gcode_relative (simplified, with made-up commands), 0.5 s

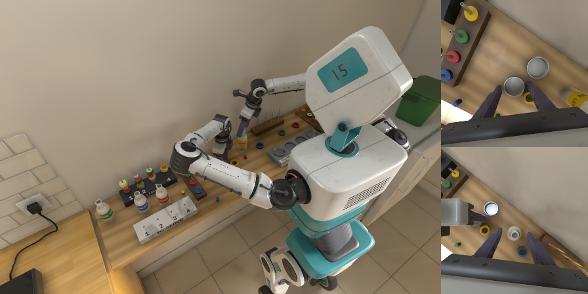R 523 99 99, 21 15 -97, 60 -80 0, 69. L 444 247 2, 0 0 -100, 73 -69 0, 72. Base. Camera -282 566 921, 65 -28 -71, -43 -90 -4

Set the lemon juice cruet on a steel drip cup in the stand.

T1 G91 G1 X0.2 Y0.8 Z-11.7 A0.0 B0.0 C0.0 S41.7
T2 G91 G1 X0.1 Y-0.1 Z-7.5
